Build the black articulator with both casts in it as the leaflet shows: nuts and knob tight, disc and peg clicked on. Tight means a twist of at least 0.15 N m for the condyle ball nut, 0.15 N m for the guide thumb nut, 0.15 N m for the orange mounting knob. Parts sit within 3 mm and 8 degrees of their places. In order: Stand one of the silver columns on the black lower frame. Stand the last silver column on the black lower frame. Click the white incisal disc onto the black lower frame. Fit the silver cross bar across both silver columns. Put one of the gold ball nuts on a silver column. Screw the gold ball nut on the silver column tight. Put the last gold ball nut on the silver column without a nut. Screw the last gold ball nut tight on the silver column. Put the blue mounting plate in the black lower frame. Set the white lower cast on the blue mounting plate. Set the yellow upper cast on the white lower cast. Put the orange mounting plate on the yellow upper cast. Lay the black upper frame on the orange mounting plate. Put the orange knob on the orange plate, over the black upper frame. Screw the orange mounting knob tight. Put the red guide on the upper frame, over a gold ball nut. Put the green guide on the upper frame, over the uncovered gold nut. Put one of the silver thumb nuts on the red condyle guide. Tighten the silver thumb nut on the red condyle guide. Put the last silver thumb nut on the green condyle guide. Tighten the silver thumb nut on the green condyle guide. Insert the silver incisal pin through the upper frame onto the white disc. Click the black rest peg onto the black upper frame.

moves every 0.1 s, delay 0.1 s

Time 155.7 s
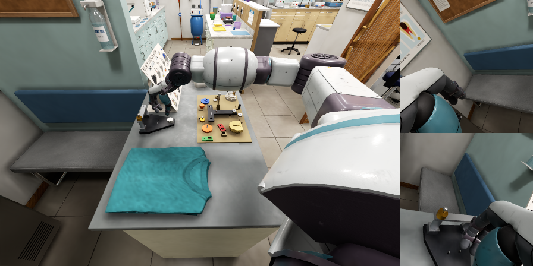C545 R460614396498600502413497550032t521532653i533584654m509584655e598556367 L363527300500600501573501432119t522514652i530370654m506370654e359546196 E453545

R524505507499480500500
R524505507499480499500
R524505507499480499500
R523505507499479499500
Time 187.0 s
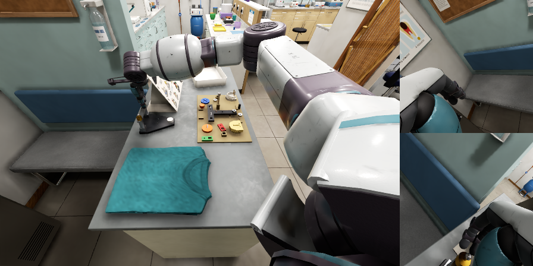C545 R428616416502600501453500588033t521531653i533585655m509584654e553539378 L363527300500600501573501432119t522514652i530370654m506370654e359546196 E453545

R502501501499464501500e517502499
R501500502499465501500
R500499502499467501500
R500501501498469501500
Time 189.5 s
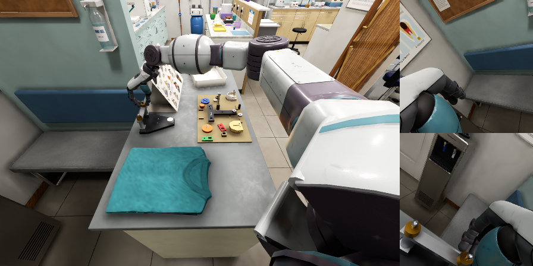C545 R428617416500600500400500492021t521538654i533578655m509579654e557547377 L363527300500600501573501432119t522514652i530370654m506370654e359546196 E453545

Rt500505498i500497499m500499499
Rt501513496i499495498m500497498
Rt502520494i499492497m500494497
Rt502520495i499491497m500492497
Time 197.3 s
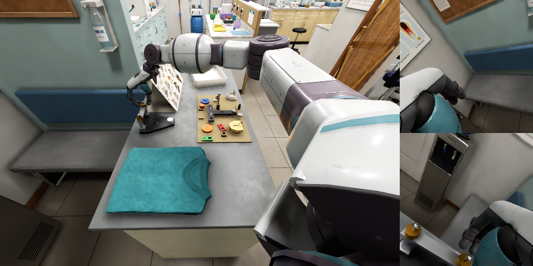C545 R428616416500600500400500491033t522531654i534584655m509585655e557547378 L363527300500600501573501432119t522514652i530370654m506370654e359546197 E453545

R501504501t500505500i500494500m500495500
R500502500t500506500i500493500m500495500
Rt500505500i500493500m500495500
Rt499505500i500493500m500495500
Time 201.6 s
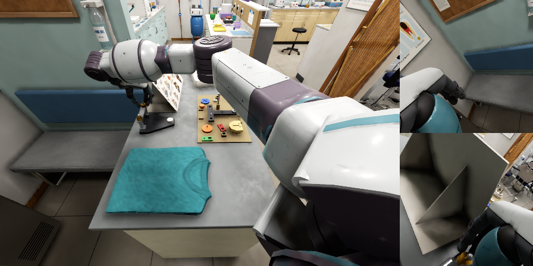C545 R428617416500600500582500557022t522536653i535577655m509580655e514546372 L363527300500600501573501432119t522514652i530370654m506370654e359546196 E453545

Ri499505500m500502500
Rt500500501
Rt500501500
Rt500501500m500499500
R500499499
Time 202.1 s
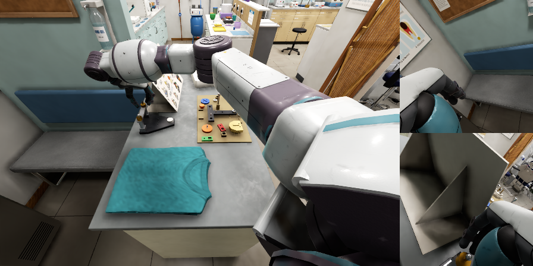C545 R428617416500600500582500557034t521531653i534585655m509586654e514546372 L362527300500600501573501432119t522514652i530370654m506370654e359546196 E453545

R500498499e500495500
R500497499e500491500
R500497500500497500500e502488501
R500499500500490500500e508487503
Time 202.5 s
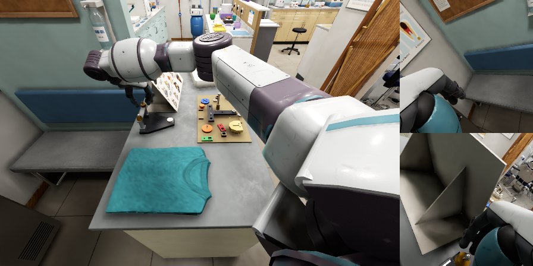C545 R428616416500600500582500557033t521531653i534585655m509585654e514545372 L363527300500600501573501432119t522514652i530370654m506370654e359546196 E453545

R500500500500480500500
R500499499500470500500
R501499500500461501500e540490509
R502500500500452501500
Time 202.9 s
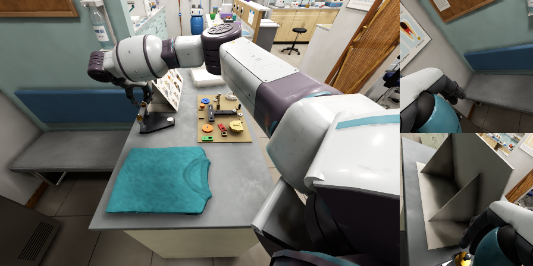C545 R428616416501600500560499580033t521531653i534585655m509585654e521540374 L363527300500600501573500432119t522514652i530370654m506370654e359546196 E453545

R502500500500446501500
R502500500500443501500
R501499500499443501500
R502500501499446501500e553501501
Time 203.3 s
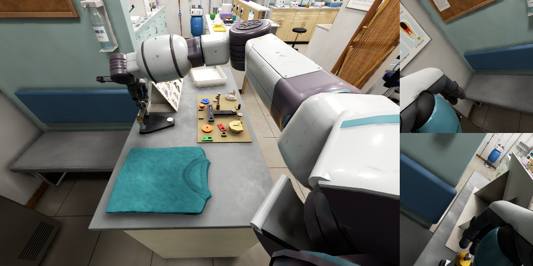C545 R428616416502600500489500599033t521531653i534585655m509585654e541538377 L363527300500600501573501432119t522514652i530370654m506370654e359546196 E453545

R502500501499450501500
R501499501500456502500
R501500501499461502500e522503499
R501501501499465502500
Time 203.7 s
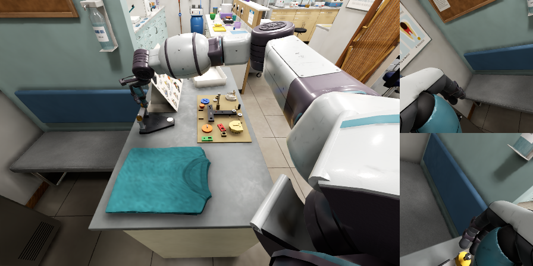C545 R428616416502600501430501571033t521531653i534585655m509585654e557539378 L363527300500600501573501432119t522514652i530370654m506370654e359546196 E453545

R500499502499467501500
R500500501499468501500
R500499502499469501500
R500500502499469501500
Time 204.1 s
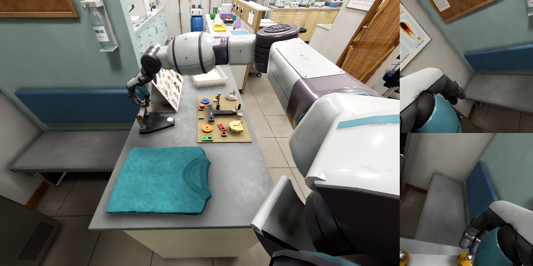C545 R428616416501600501405501532033t521531653i534585655m509585654e561540377 L363527300500600501573501432119t522514652i530370654m506370654e359546196 E453545

R500501502499470501500
R500501501499473500500
R500501500499483500500
hold
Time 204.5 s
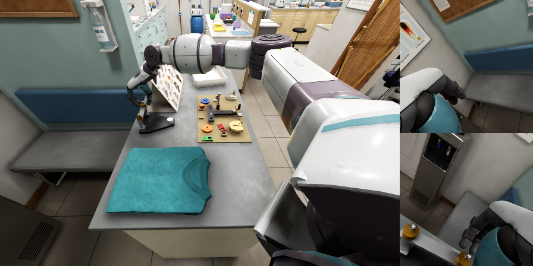C546 R428616416500600501400500493033t521531653i534585655m509585654e558546377 L363527300500600501573501432119t522514652i530370654m506370654e359546196 E453545

R500500500
hold
hold
R500502501499500500500
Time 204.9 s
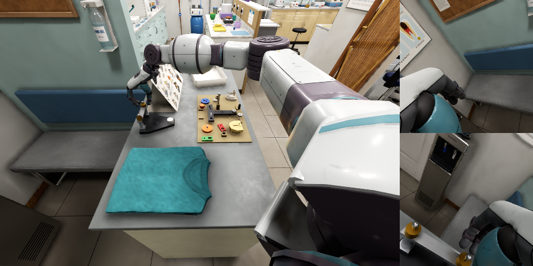C545 R428616416500600501400500491033t521531653i534585655m509585654e557547377 L363527300500600501573501432119t522514652i530370654m506370654e359546197 E453545

R499504501
R499504501t500503500i500496500m500497500
Rt500504500i500495500m500496500
Rt500504500i500495500m500496500
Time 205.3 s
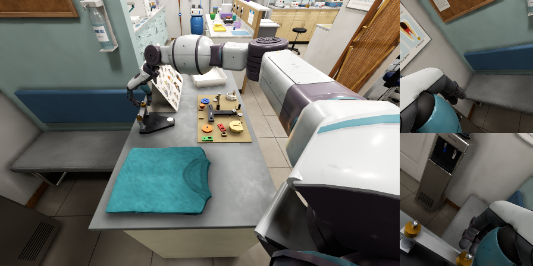C546 R428617416500600500400500491030t522533653i534583655m509583654e557548377 L363527300500600501573500432119t522514652i530370654m506370654e359546196 E453545

Rt500504500i500495500m500496500
Rt500504500i500495500m500496500
Rt500504500i500495500m500495500
Rt500499500i500499500m500495500
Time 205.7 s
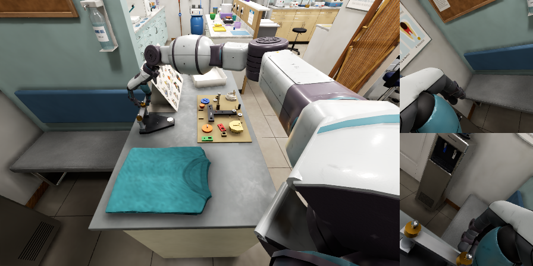C545 R428617416500600500400500491020t522537653i534577655m509578654e556548377 L363527300500600501573501432119t522514652i530370654m506370654e359546197 E453545

Rt500501500i499498500m500500499
Rt501509498i499496499m500498499
Rt501517496i499493498m500496498
R500500500500507500500t501517495i499492497m499494498
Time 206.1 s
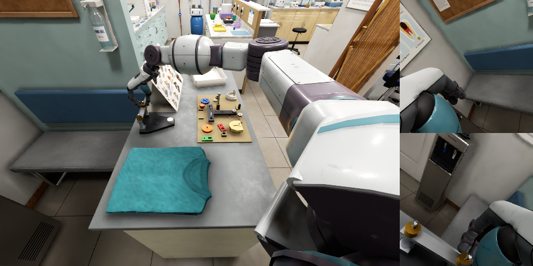C545 R428617416500600500400500491018t522538653i534576655m509577654e557548377 L363527300500600501573501432119t522514652i530370654m506370654e359546196 E453545

R500500500500517500500t501516495i499491497m499492497
R500500499500525500500i498490497
R500499499500529500500t503517495m500491497e509482500
R500499499500531500500t503518495i498490497
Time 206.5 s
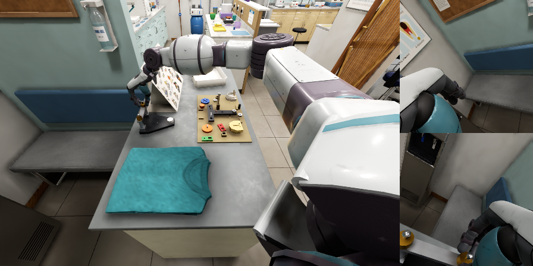C545 R428617416500600499401500516016t521540653i534575655m508577654e559546377 L363527300500600501573501432119t522514652i530370654m506370654e359546196 E453545

R500499499500532500500e503490500
R500499499501533500500
R500499499501533500500
R499499499501534500500
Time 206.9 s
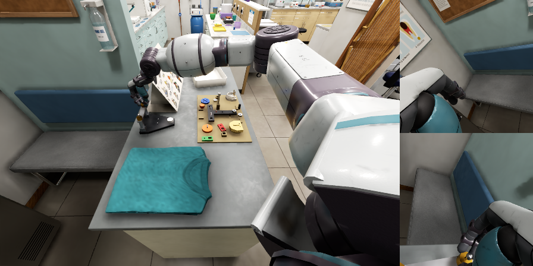C545 R428617416500600499418501557016t521540653i534575655m509577654e561541377 L363527300500600501573500432119t522514652i530370654m506370654e359546196 E453545

R499500499501538499500
R498499499501543499500e472497501
R498499499501548499500
R498499500501552499500e454497499
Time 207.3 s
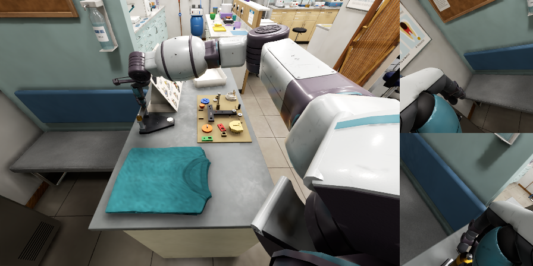C546 R428617416500600499460501592016t521540653i534575655m509577654e555541378 L363527300500600501573501432119t522514652i530370654m506370654e359546196 E453545

R499500500500554499500
R498499500500554498500e442502495
R498500499500554498500
R499500499501553497500e440508489
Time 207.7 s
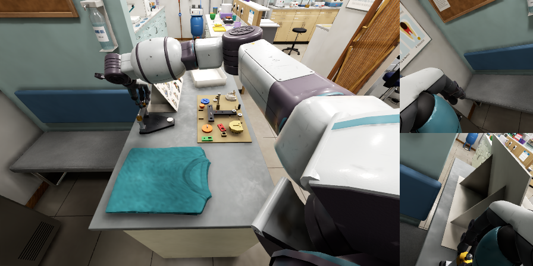C545 R428617416498600498533502595016t521540653i534575655m509577654e536541377 L363527300500600501573500432119t522514652i530370654m506370654e359546196 E453545

R499500499500546497500
R499500499500536498500
R500501499500522498500
R501500499500510498500
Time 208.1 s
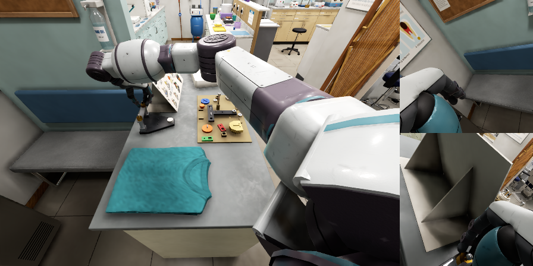C545 R427617416499600499580501561016t521540653i534575655m509577654e517546373 L363528300500600501573500432119t522514652i530370654m506370654e359546196 E453545

hold
hold
hold
R500499500500500500500t502512497i499493498m500494498
Rt500503499i500498499m500499499
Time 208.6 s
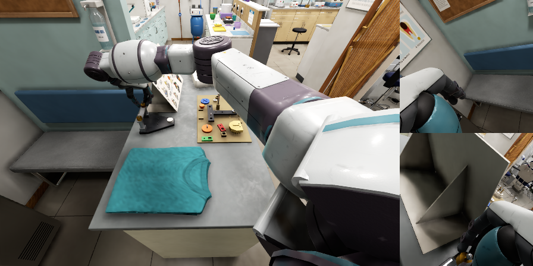C545 R427617416500600499582500557016t521540653i534575655m509577654e514547372 L363527300500600501573501432119t522514652i530370654m506370654e359546196 E453545

R500498500t500499500i500501500m500501500
hold
R500497499i499501500m500501500
R500497499501499500500t500499500i500501500m500501500
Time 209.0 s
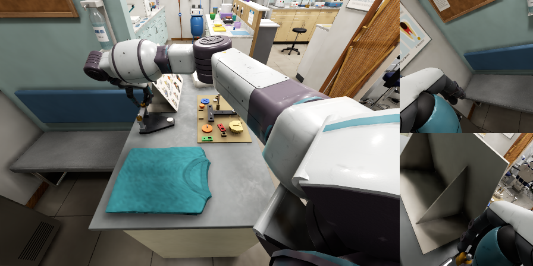C545 R427617416500600499582500557019t521538653i535577655m509578655e514546372 L363527300500600501573501432119t522514652i530370654m506370654e359546196 E453545

R500498500501492500500t500496500i500504500m500504500e508493503
R500500500500484500500t500493500i500509500m500507500
R501500500500474500500i499507500m500505500
R501499500500466501500t500497500i499503500
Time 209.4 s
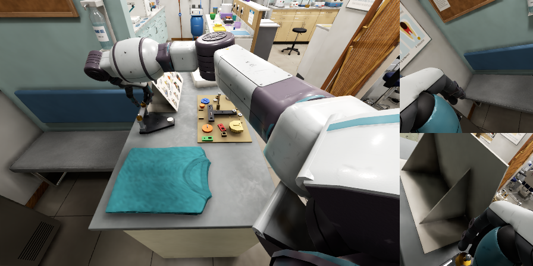C545 R428616416501600500576499565027t521534653i534582655m509582655e517544373 L363527300500600501573500432119t522514652i530370654m506370654e359546197 E453545

R501499500500455501500e547489510
R502500500499447500500
R502500499500443500500e560492507
R502500500500443501500
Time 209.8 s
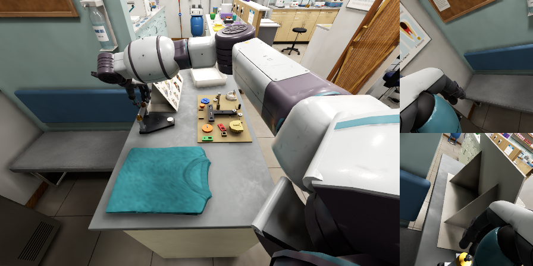C545 R428616416501600500526500596033t521531653i533585655m509584655e534540376 L363527300500600501573501432119t522514652i530370654m506370654e359546197 E453545

R501499500499445502500e554498502
R502502500499448501500e546496500
R501500501499454502500
R501499501499460502500e527497498
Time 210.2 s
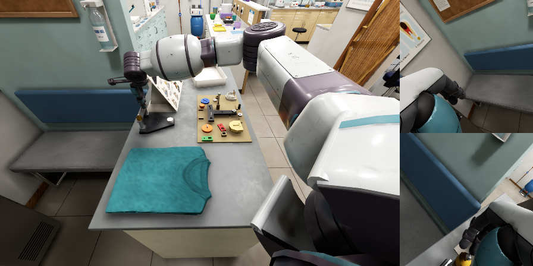C545 R428616416502600500452501588033t521531653i533585655m509584655e553539378 L363527300500600501573500432119t522514652i530370654m506370654e359546196 E453545

R501501501499464501500
R501500501499466501500
R500501502499468501500
R500500502499469501500
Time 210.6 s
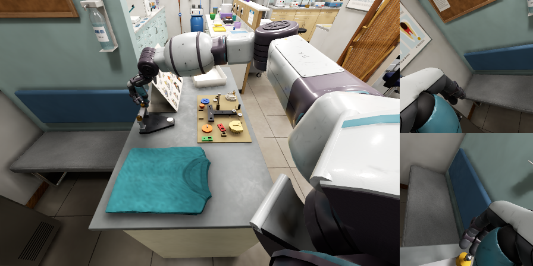C545 R428616416502600501414501551033t521531653i533585655m509584655e560539377 L363527300500600501573501432119t522514652i530370654m506370654e359546197 E453545

R500500502499469501500
R500500501498469501500
R500501501498470501500
R499500500499479500500
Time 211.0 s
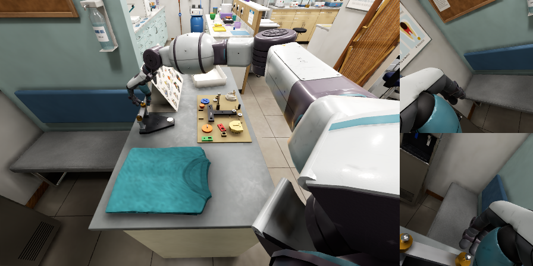C545 R428616416500600501401500510033t521531653i533585655m509584655e560544377 L363527300500600501573501432119t522514652i530370654m506370654e359546196 E453545

R499500500499490500500
hold
hold
hold
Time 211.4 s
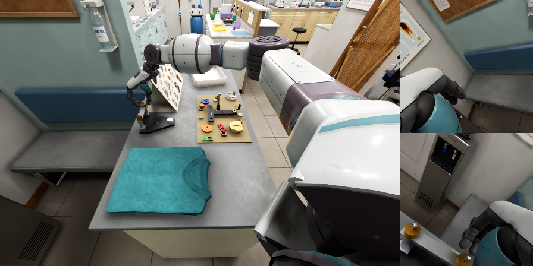C546 R428616416500600500400500491033t521531653i533585655m509584655e557547377 L363527300500600501573501432119t522514652i530370654m506370654e359546196 E453545

R500503501
R500505501t500503500i500497500m500498500
R500505501t500506500i500494500m500495500
Rt500506500i500494500m500495500
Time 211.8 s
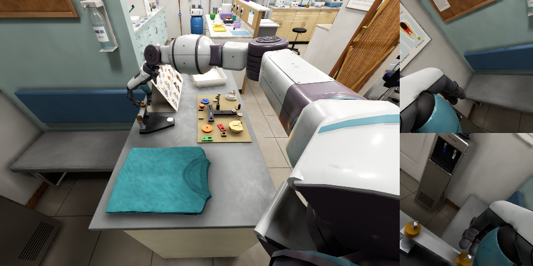C545 R428617417500600500400500491032t521532653i533584655m509584655e556548377 L363527300500600501573501432119t522514652i530370654m506370654e359546196 E453545

Rt500505500i500493500m500494500
Rt500504500i500493500m500494500
Rt500499500i500498500m500494500
Rt500502499i500497499m500499499
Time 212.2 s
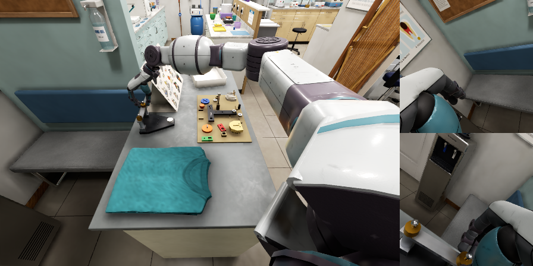C545 R428617417500600500400500491020t521537654i534577656m509577655e556548377 L363527300500600501573501432119t522514652i530370654m506370654e359546196 E453545

Rt501509497i499495498m500498498
Rt502516496i499492498m500496498
Ri499492498m499494498
R501499500500502500500
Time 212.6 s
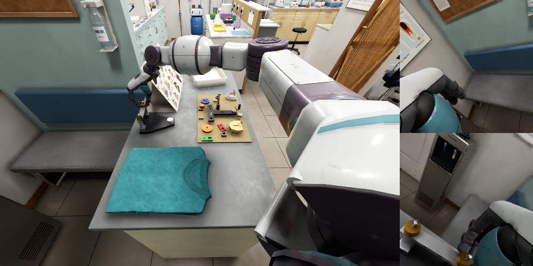C545 R428618417500600500400500491017t521538653i534575655m509576654e556548377 L363527300500600501573501432119t522514652i530370654m506370654e359546196 E453545

R501500499500511500500i498491497
R500500499500520500500t502514496
R500499499501527500500t502515496m500494497
R500499500501530500500t503517495i498490497m500493497e508482500
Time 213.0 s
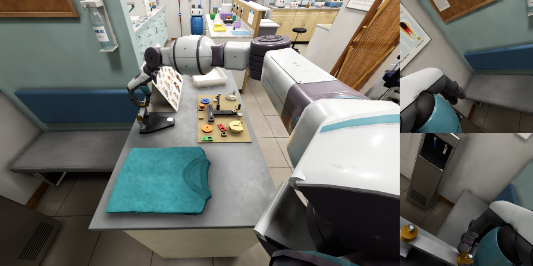C546 R428618416500600499400500505016t520539653i534575655m508575654e559546377 L363527300500600501573500432119t522514652i530370654m506370654e359546196 E453545

R500499499500532500500t503518495m500492497
R500499499500532500500i498489496e502493500
R500499500501533500500
R500499500501534500500
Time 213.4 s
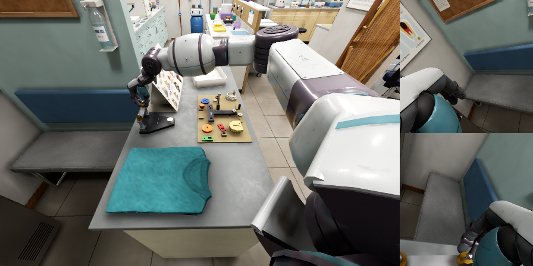C545 R428617416500600499411501546016t520539653i534575655m509575654e561541377 L363527300500600501573500432119t522514652i530370654m506370654e359546196 E453545

R499498499501536500500
R499499499501541500500e478497501
R498499499501545500500
R498499499501550499500e458497500
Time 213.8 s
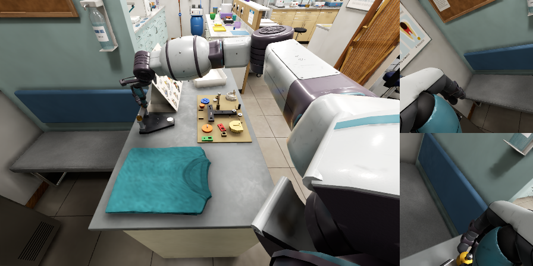C546 R428618416500600499445501583016t520539653i534575655m509575654e557541377 L363527300500600501573500432119t522514652i530370654m506370654e359546196 E453545

R498500499500552499500
R498499500500554499500e444500497
R499500500500554498500
R499499499501554498500e439506491
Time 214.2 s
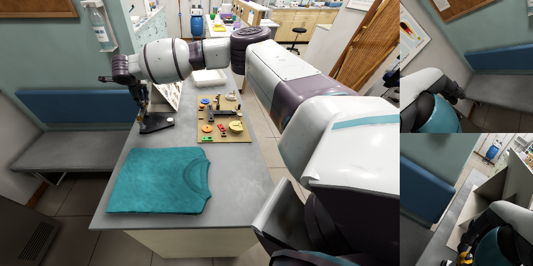C545 R428618416498600499512501599016t520539653i534575655m509575654e540542377 L363527300500600501573501432119t522514652i530370654m506370654e359546196 E453545

R498499499501552498500
R499499499500543498500
R500500499499531498500
R500499499500516498500
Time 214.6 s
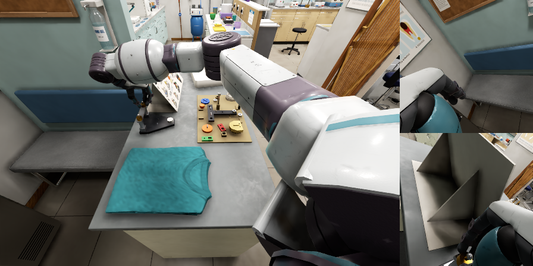C545 R428618416499600500573501568016t520539653i534575655m509575654e519545374 L363527300500600501573500432119t522514652i530370654m506370654e359546196 E453545

R500500499500506499500
hold
hold
Rt504517495
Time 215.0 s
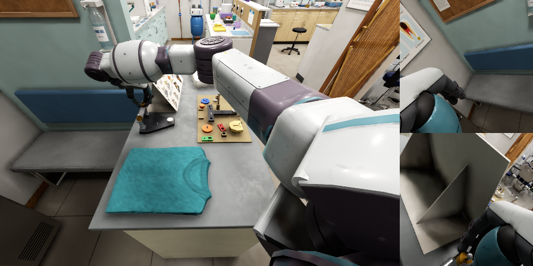C546 R428618416500600500582500557016t520539653i534575655m509575654e515547372 L363527300500600501573501432119t522514652i530370654m506370654e359546196 E453545

Rt502508498i499495499m500496499e499496500
R500499499t499500500i500499500m500501500
R500498499t500499500i500501500
Rt500499500
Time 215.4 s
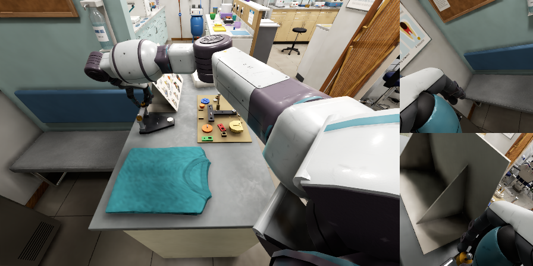C546 R428617416500600500582500557017t520538653i534576655m509576655e515546372 L363527300500600501573500432119t522514652i530370654m506370654e359546196 E453545

Rm500500499
Rt500499500i499501500m500501500
Rt500495500i499505499m500506500
Rt500493500i499509499m500509500
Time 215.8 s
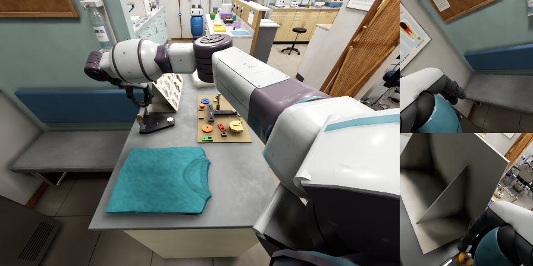C545 R428617416500600500582500557021t520537653i534579655m509578654e514546372 L363527300500600501573501432119t522514652i530370654m506370654e359546196 E453545

Rt501495500i500509499m500506500
Rt501498500i500503500
Rt501500500
Ri500498500
hold
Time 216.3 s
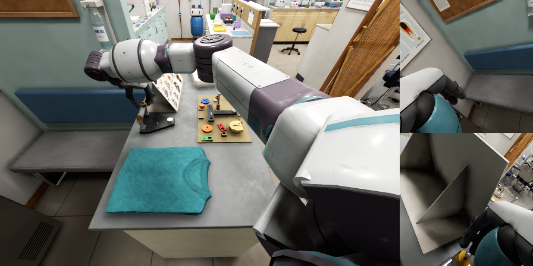C545 R428617416500600500582500557034t521531653i533585654m509585654e514546372 L363527300500600501573501432119t522514652i530370654m506370654e359546196 E453545

R500498500
R500497499
R500497499e499493500
R500498499500495500500e502487501
R500498500500488500500e508485503
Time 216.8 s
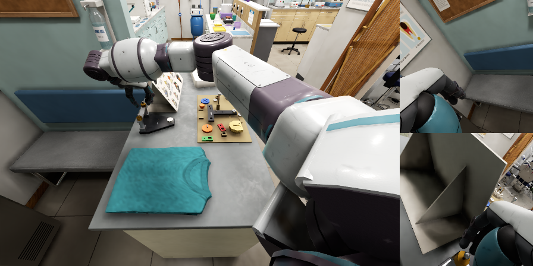C545 R428616416500600500582500557034t521531653i533585654m509585654e515545372 L363527300500600501573501432119t522514652i530370654m506370654e359546196 E453545

R500499500500478500500
R501500499500469500500
R501500500500459500500
R502499500500450500500
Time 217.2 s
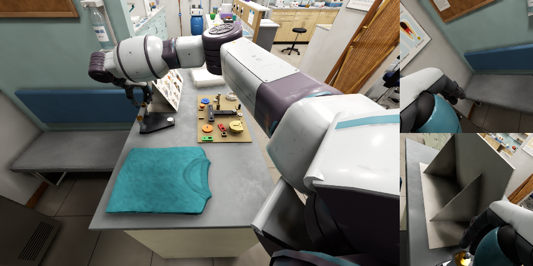C545 R428616416501600500558500582034t521531653i533585654m509585654e521540374 L363527300500600501573500432119t522514652i530370654m506370654e359546196 E453545

R502500500500445501500
R502499500500443501500e562497506
R501499500499444501500
R501499501499447501500e549501501
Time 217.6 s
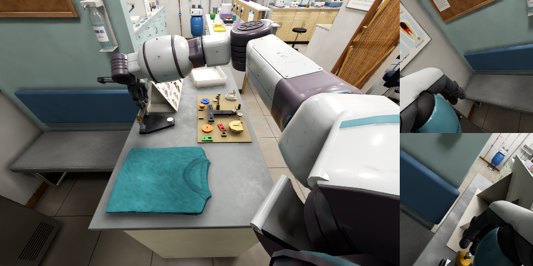C545 R428616416502600501485500599034t521531653i533585654m509585654e542539377 L363527300500600501573501432119t522514652i530370654m506370654e359546196 E453545

R501500501499451502500
R501500501499457502500e531501499
R501499501499462502500
R501500501499465501500
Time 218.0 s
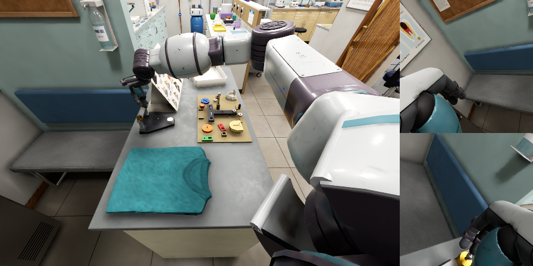C546 R428616415502600501428501570034t521531653i533585654m509585654e558538377 L363527300500600501573501432119t522514652i530370654m506370654e359546196 E453545

R501500502499467501500
R500500502499469501500
R500499502499469501500
R500500501499469501500
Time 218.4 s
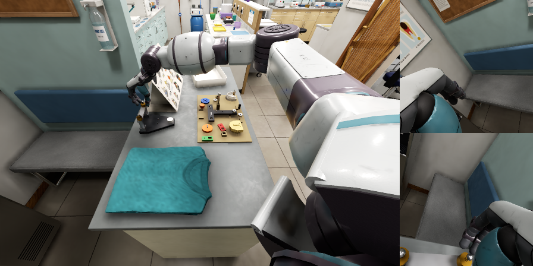C545 R428616416501600501405501531034t521531653i533585654m509585654e561541377 L363527300500600501573501432119t522514652i530370654m506370654e359546197 E453545

R500500501499470501500
R500500501498475500500
R500500500499486500500
R499500500499495500500
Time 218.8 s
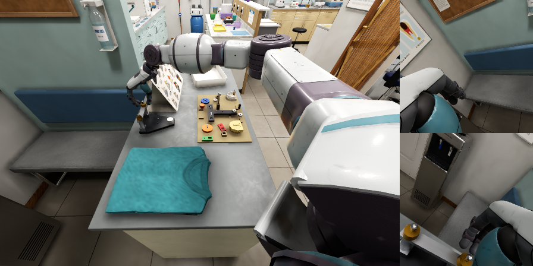C545 R428615416500600501400500493034t521531653i533585654m509585654e558546377 L363527300500600501573501432119t522514652i530370654m506370654e359546196 E453545

hold
hold
R501501501500501501500
R501503503500500503500
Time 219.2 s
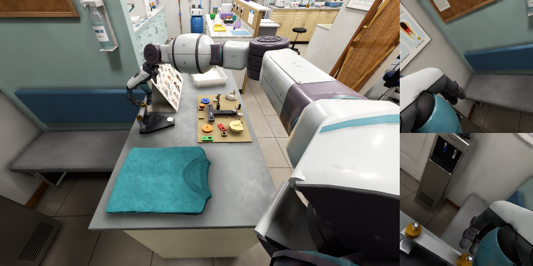C545 R428616416500600500400500491034t521531653i533585654m509585654e557547377 L363527300500600501573501432119t522514652i530370654m506370654e359546197 E453545

R501504503499500504500
R501504503499500504500
hold
hold
